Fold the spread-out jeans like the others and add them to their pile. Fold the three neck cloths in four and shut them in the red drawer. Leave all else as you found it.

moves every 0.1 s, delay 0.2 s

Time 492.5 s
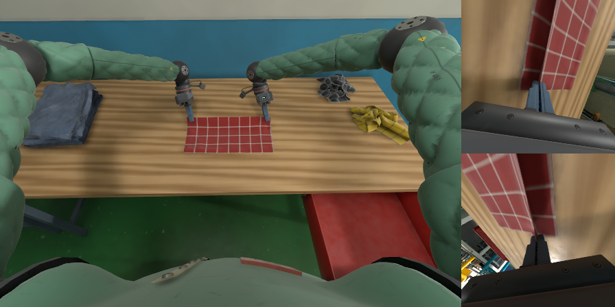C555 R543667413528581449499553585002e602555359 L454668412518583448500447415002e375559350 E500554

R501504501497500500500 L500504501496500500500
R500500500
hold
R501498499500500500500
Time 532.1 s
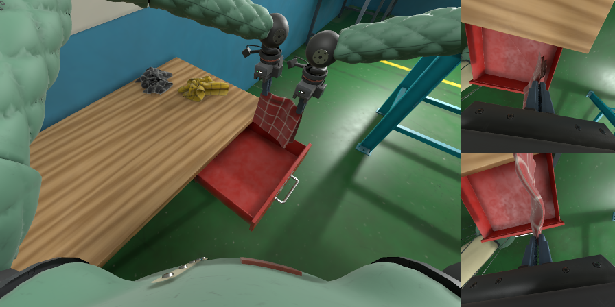C555 R560621379500600500564500577005e660521316 L532621403504600496564500577003e420517362 E500554

hold
hold
hold
hold
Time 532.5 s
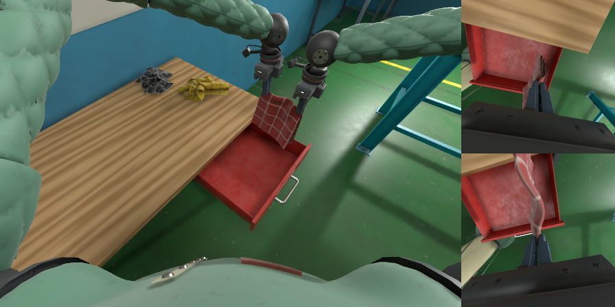C555 R560621379500600500564500577005e660521316 L532621403504600496564500577003e420517362 E500554

hold
hold
hold
hold
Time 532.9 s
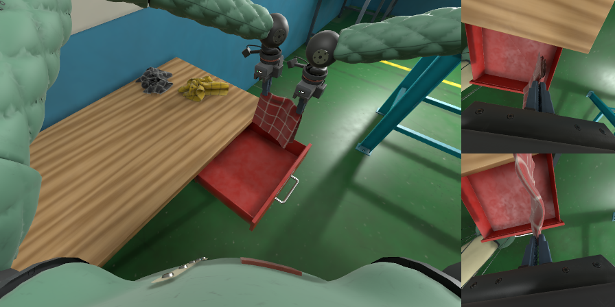C555 R560621379500600500564500577005e660521316 L532621403504600496564500577003e420517362 E500554

hold
R500507499 L499506499
R501516500 L500516500
R501525501 L500526501
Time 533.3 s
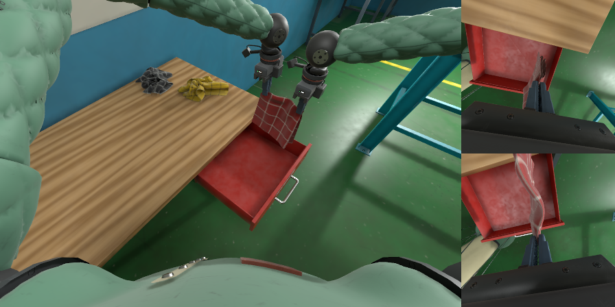C555 R560622379500600500563500577005e660521316 L532621403504600496564500577003e420517362 E500554

R501531502e496525511 L500532502e513526507
R502534502e498533510 L500534501e513526506
R502533501 L500532500e512528506
R501529500 L500529500e511526505
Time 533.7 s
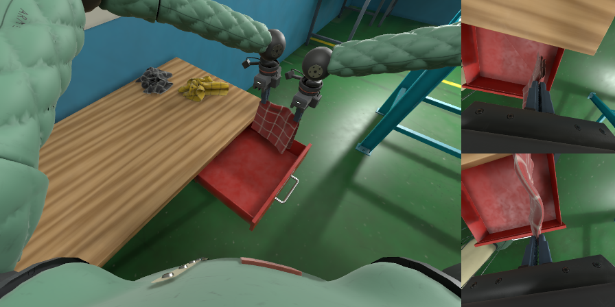C555 R561634380500600500563500577005e660527319 L533634404504600496564501577003e422524364 E500554

R500529500 L499529500501501499500e511528505
R499527500 L499527500e510526504
R500527500 L499528500
R500526501 L500527501
